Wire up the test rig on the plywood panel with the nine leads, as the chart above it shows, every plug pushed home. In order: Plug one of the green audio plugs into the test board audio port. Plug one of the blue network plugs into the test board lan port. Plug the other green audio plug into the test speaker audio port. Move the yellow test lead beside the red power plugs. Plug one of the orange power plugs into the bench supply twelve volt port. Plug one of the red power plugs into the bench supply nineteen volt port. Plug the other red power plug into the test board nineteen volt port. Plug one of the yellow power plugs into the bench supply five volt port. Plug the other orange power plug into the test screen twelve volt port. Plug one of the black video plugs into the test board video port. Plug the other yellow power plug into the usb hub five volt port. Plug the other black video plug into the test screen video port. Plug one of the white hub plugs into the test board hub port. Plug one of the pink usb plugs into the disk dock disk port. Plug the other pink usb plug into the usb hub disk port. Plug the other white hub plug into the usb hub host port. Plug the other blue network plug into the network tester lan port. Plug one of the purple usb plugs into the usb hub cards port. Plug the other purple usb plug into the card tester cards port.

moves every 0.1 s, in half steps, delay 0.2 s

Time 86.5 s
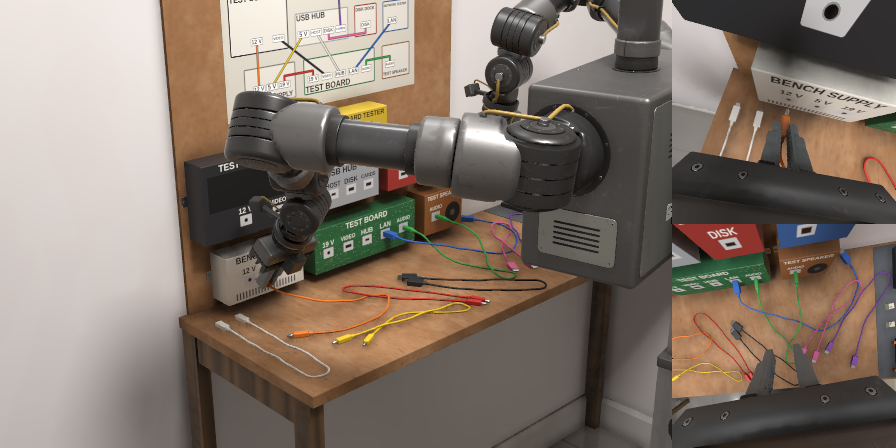C519 R567637713482597518569500572026e619543738 L458672662462581544576500565010e470580581

hold
hold
hold
hold
L498500502
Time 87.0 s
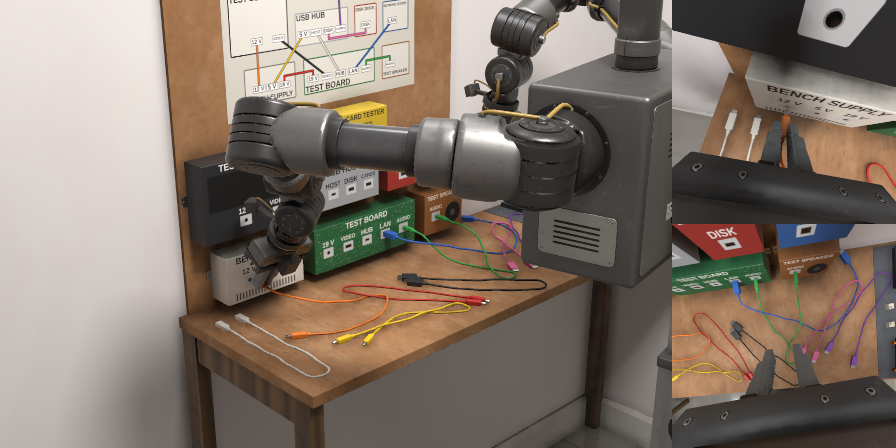C519 R567637713482597518569500572026e619543738 L458673662462581544576500565010e470581582

L495498505
L492498508
L490500509
L490498510
L488498511
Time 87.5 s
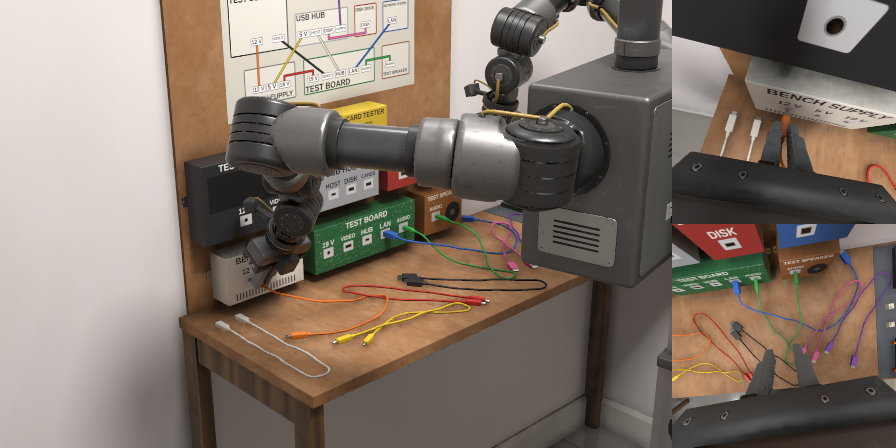C519 R567637713482597518569500572026e619543738 L456673664462582544576500565010e470581582

L487498515
L485498516
L482500519
L480500521
L479500523
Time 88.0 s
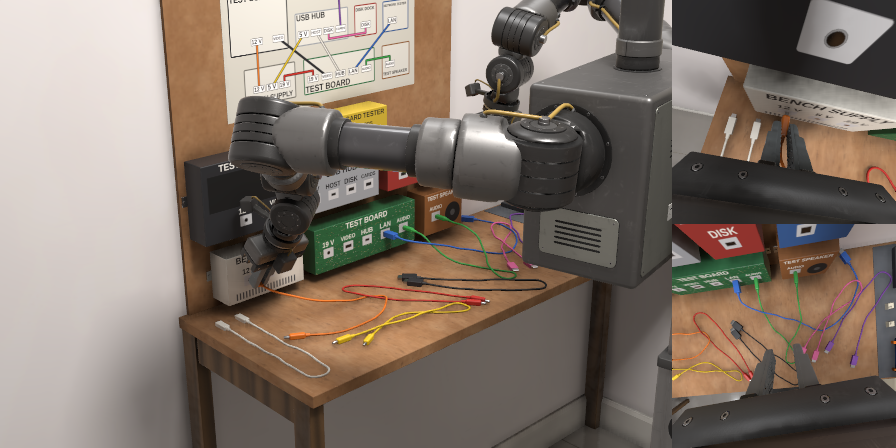C519 R567637713481597518569500572026e619543738 L456673664463583543576500565010e471581584

L479498523
L475498526
L495506505500500500500
L495502505502500502500
hold
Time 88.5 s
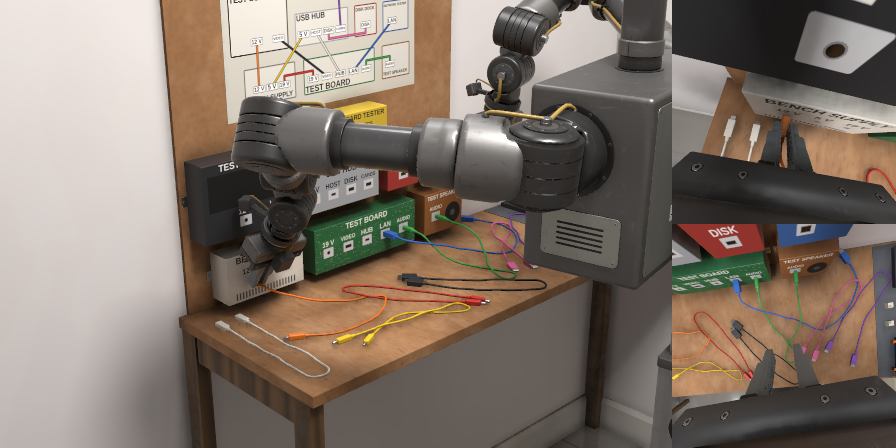C519 R568636712481596518569500572026e619543738 L455673665464583542576500565010e471581584

L495502507502500502500
hold
L495502505
R497502503 L498502502500500500500
hold
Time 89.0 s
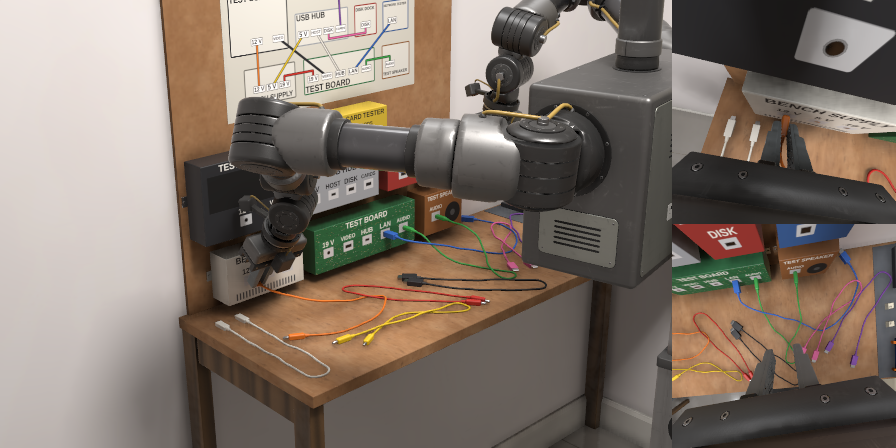C519 R567637713482597518569500572026e619543738 L455673665463582543576501565010e470581584

hold
hold
hold
L500500500
hold
hold
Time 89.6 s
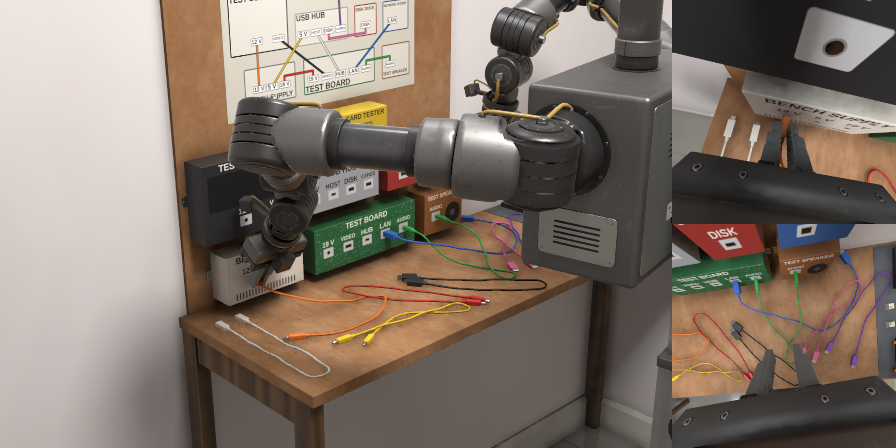C519 R567637713482597518569500572026e619543738 L455673665463582543576501565010e470581584

hold
L500500500500500500510
hold
hold
hold
L502492498
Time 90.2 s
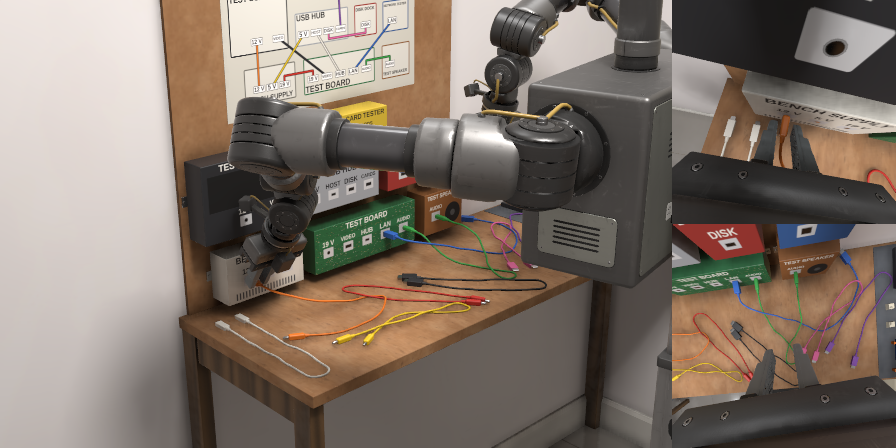C519 R567637713482597518569500572026e619543738 L455673665463582543576501565020e470581584

L506474492504500501500
L520460487504506501500
L544462486502524502500
L568474491500544500500
L583490497500560500500
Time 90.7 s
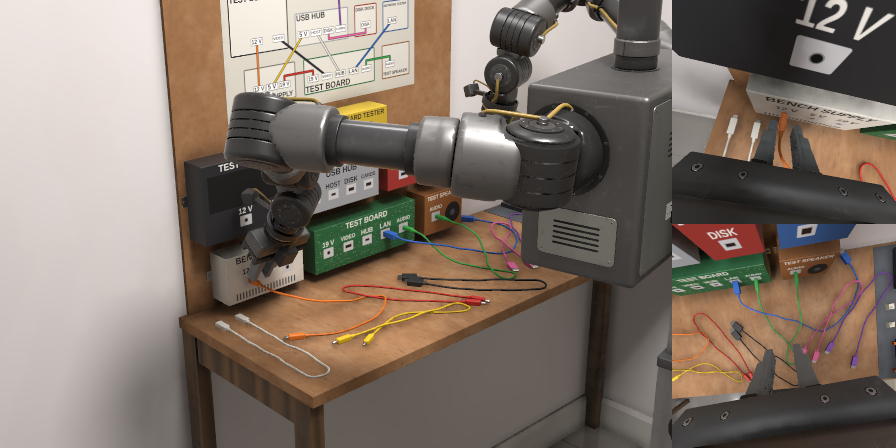C519 R567637713482597518569500572026e619543738 L461666663466581548582500557020e469577579

L589500502500566500500
L590506506500568500500e496502482
L590508508500570498500
L588508508500572498500
L590508506500572500500
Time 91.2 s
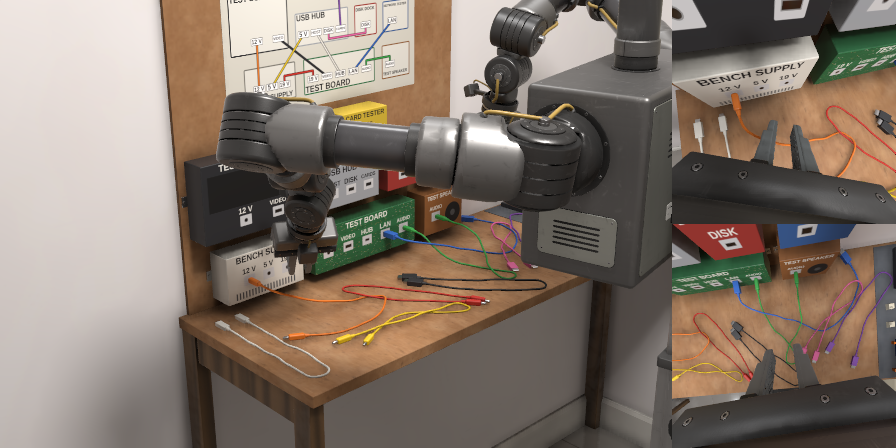C519 R567637713482597518569500572026e619543738 L480666664493581558599500511020e468577573

L590506506500570500500
L590506506500570500500
L588506508500570498500e513494548
L588508507500570500500
L588506507500570500500
